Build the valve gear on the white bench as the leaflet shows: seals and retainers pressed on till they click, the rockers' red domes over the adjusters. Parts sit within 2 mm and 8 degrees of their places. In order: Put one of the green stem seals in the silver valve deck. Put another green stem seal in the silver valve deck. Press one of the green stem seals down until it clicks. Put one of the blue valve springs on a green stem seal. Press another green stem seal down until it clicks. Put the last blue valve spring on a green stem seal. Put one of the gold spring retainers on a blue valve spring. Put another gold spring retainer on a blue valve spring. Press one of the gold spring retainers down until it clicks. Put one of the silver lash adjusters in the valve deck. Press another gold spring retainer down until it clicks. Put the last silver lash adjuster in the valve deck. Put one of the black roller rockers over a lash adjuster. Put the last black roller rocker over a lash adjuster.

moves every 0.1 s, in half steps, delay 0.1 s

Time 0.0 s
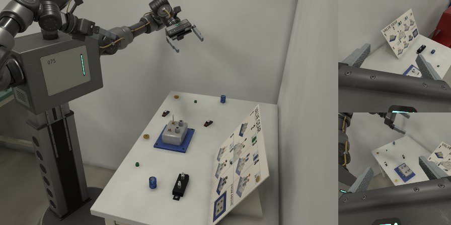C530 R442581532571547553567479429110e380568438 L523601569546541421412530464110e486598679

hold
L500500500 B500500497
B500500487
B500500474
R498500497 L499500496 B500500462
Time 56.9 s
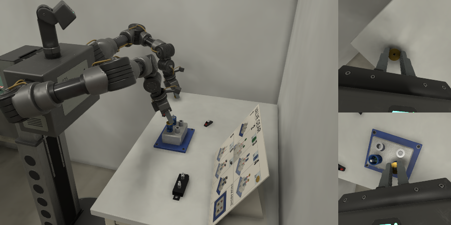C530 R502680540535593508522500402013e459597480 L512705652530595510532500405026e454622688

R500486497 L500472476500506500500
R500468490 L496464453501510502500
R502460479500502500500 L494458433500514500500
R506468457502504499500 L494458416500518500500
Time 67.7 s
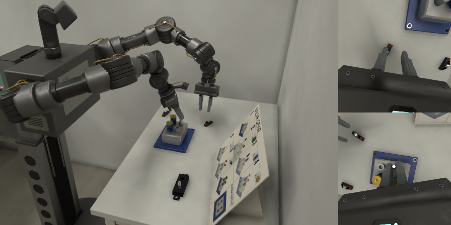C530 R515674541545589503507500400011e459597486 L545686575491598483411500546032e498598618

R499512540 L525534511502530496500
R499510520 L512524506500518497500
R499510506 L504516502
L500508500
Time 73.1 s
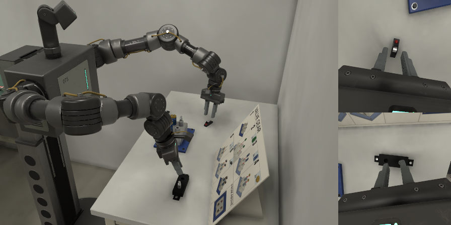C530 R509686462535594501502500400027e441602425 L550695577489598487425500566032e500604610

R500514490
hold
hold
hold
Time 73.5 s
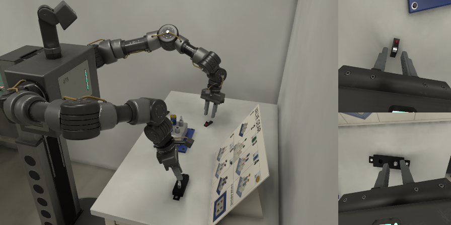C530 R509688459534594500501500400027e440605423 L551695578489598487425500566032e500604610

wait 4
R501504502
R500512503
R498520501
R500526500
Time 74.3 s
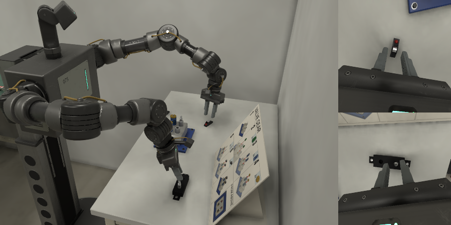C530 R510689460534594500501500400027e441606423 L550695578489598487425500566032e500604609

R500530500
R500532500
R499528498
R499524498
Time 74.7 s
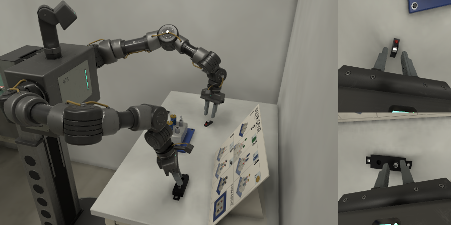C530 R510695460534594500501500400027e442610423 L551695577489598487425500566032e500604609

R500516500
R500510500
R500504500
hold
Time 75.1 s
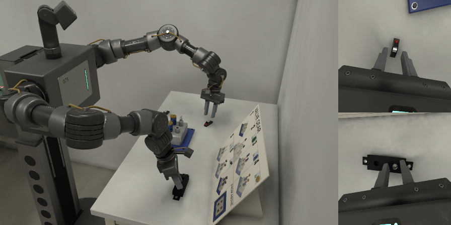C530 R510700460534594500501500400027e442612423 L551695577489598487425500566032e500604609

R498500501500500500474
hold
hold
hold
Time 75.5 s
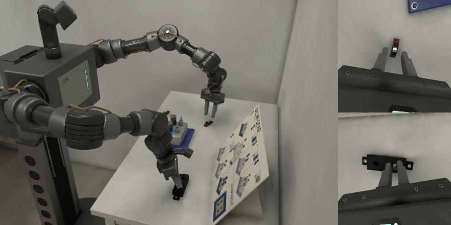C530 R509700460534594500501500400011e442612423 L551695578489598487425500566032e500604609

hold
hold
R500494500
R500486500
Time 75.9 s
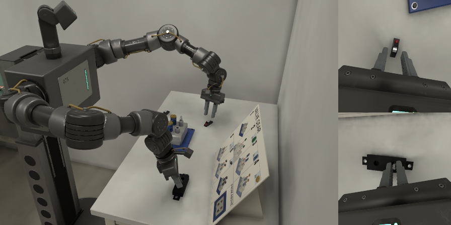C530 R509700460534594500501500400011e442612423 L551695578489598487425500566032e500604609

R500476500
R498468501
R499458506
R499452516
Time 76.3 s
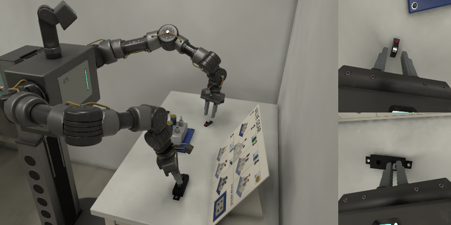C530 R509694460534594500501500400011e442610423 L551695577489598487425500566032e500604609

R499454537
R501458556500498500500e517466534
R501464578e525466549
R502466592500498500500
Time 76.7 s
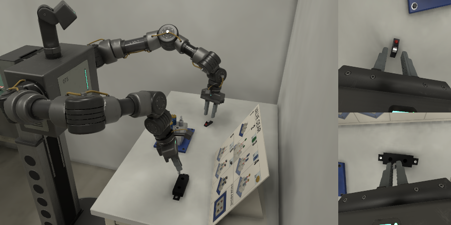C530 R510685469534594501502500400011e443603427 L551695577489598487425500566032e500604609

R501470602
R501472605500496500500
R500476603
R500478603500498500500
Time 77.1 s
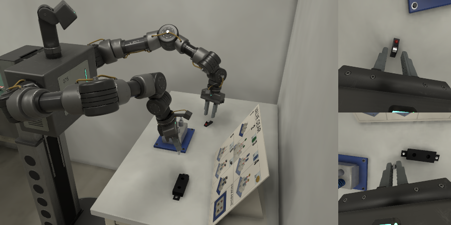C530 R510678491534594501504500400011e450598441 L551695578489598487425500566032e500604609

R501482605500498500500
R500486608500496500500
R500488608
R500492603500498500500
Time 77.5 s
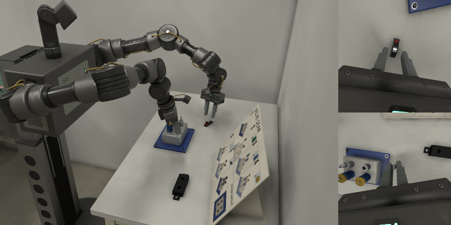C530 R510675514534594502506500400011e456595460 L551695578489598487425500566032e500604609

R499498596502496499500e510496586
R499504582
R500508559
R501512539
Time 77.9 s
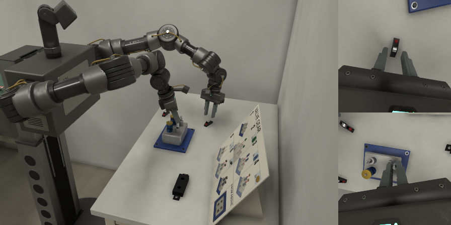C530 R510675533534594503508500400011e458595478 L551695578489598487425500566032e500604609

R501512519
R499510506
hold
R500502497
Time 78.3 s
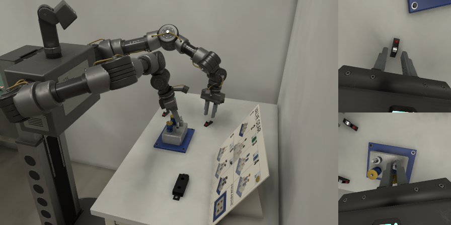C530 R510677537534594503508500400011e459597483 L551695578489598487425500566032e500604609

hold
hold
R500500500 L500504500
R499502498 L498510501
